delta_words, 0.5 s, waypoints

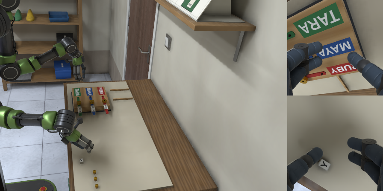R -182 868 962, 52 82 23, 77 -34 -53, 35, tips 0 -26 146, 12 25 147, -12 26 147. L -311 817 1547, 20 97 -13, 25 8 97, 35, tips 0 26 146, 12 -26 147, -12 -25 146. Base. Camera 957, 5 51 86, 100 -10 0

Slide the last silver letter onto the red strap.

R left 13 down 14 near 16 tipaway 2 cw 18 tipleft 16 close 1t500500500i500500500m500500500 L right 0 cw 1 open 1t500500500i500500500m500500500 B500500500
